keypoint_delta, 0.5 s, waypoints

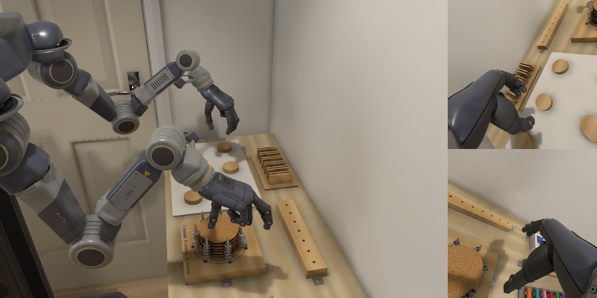R 18 536 602, 10 99 -1, 99 -10 -7, 96, tips 15 -13 123, 23 106 124, 7 106 125, -10 40 66, -22 39 59. L -26 546 1071, 0 100 0, -89 0 45, 49, tips 14 -15 124, 24 -79 125, 6 -79 125, -10 -40 66, -21 -39 59. Base. Camera 704, -1 50 86, 100 3 0

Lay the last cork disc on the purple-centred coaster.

R527493415524509497521486496t500499500i500500500m500500500r500500500l500500500 L500500500496500502504500498t500500500i500500500m500500500r500500500l500500500 B500500500
